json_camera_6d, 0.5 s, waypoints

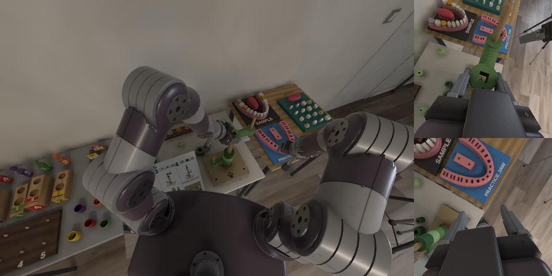R 389 69 736, 22 18 96, 88 40 -28, 78. L 121 -12 709, 60 11 80, 50 73 -47, 56. Base. Head 8 57. Camera 942, 0 -55 -84
{"right": {"position": [0.389, 0.069, 0.736], "rotation": [0.430, -0.900, 0.074, 0.876, 0.396, -0.275], "gripper": 0.078}, "left": {"position": [0.121, -0.012, 0.709], "rotation": [0.632, -0.676, -0.379, 0.497, 0.728, -0.472], "gripper": 0.056}, "base": [0.000, 0.000, 0.000], "head": [0.147, 0.990]}

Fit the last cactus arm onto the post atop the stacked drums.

{"right": {"position": [0.388, 0.069, 0.736], "rotation": [0.429, -0.900, 0.073, 0.876, 0.395, -0.276], "gripper": 0.078}, "left": {"position": [0.121, 0.028, 0.770], "rotation": [0.631, -0.676, -0.380, 0.497, 0.728, -0.471], "gripper": 0.046}, "base": [0.000, 0.000, 0.000], "head": [0.146, 0.990]}
